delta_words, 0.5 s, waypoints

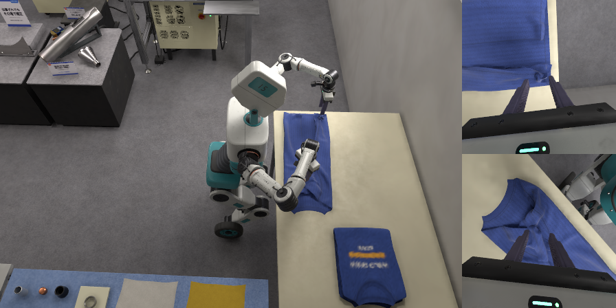R 343 1536 912, 1 100 0, -54 0 84, 50. L 512 1546 1377, 0 100 0, 1 0 100, 50. Base. Camera 2446, -2 83 56, 100 2 0

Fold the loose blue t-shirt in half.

R left 1 up 13 away 4 tipaway 0 L right 1 up 13 tipaway 0 B499500502
